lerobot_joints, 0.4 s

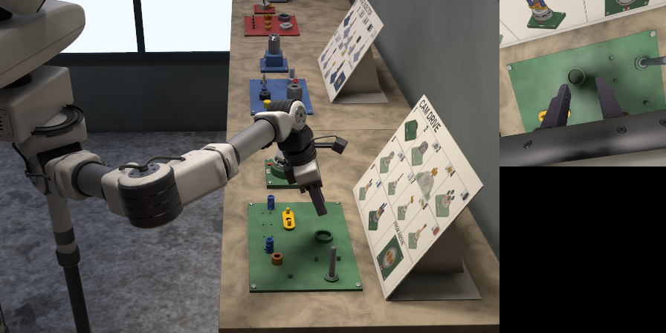R joints 39 103 -85 109 -92 79 56, 759 161 993, 33 11 -94, 28 -96 -1, 36. Torso joints 624. Base. Camera 924 -1001 1734, -23 84 -49, 97 26 -1
{"j1.pos": 38.7, "j2.pos": 103.2, "j3.pos": -84.7, "j4.pos": 108.7, "j5.pos": -92.0, "j6.pos": 78.6, "j7.pos": 56.1, "grip.pos": 33, "t1.pos": 624.5, "forward.pos": 0.0, "left.pos": 0.0, "turn_left.pos": 0.0}

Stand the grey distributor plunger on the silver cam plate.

{"j1.pos": 47.8, "j2.pos": 100.5, "j3.pos": -83.6, "j4.pos": 104.2, "j5.pos": -89.6, "j6.pos": 76.9, "j7.pos": 35.7, "grip.pos": 27, "t1.pos": 624.5, "forward.pos": 0.0, "left.pos": 0.0, "turn_left.pos": 0.0}
